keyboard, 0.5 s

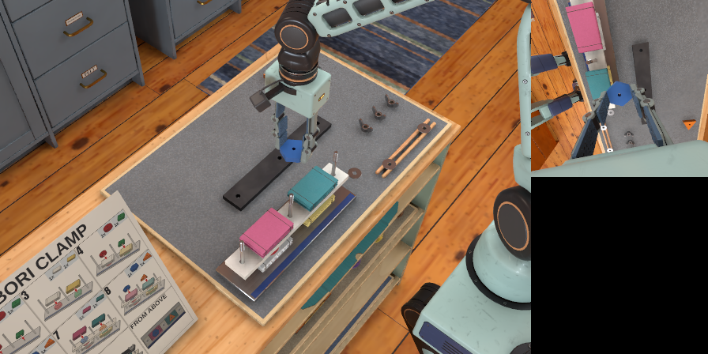R 57 880 767, 0 100 1, -81 0 58, 44. Base. Camera 1064, 0 79 62, 100 0 0

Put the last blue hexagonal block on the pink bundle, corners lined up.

> a39 r3 s108 e4 x9
